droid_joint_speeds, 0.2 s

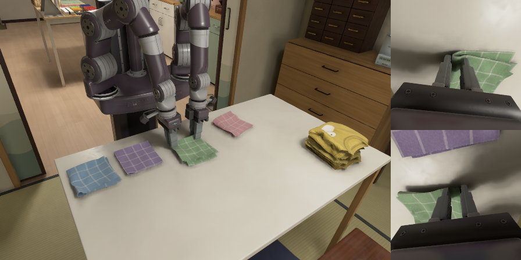R joints -30 12 39 112 16 11 -76, 326 -23 805, 6 10 -99, -100 1 -6, 22. L joints -19 12 36 121 32 6 -102, 324 86 804, 8 -8 -99, 100 1 8, 22. Torso joints 626. Base. Camera 1063 -414 1420, -69 47 -56, 54 84 4

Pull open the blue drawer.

[-0.03, -0.10, 0.09, 0.03, 0.21, 0.05, -0.18, 0.76, -0.06, 0.01, -0.08, 0.13, -0.04, 0.01, 0.10, 0.77, 0.000, 0.000, 0.000, 0.00]
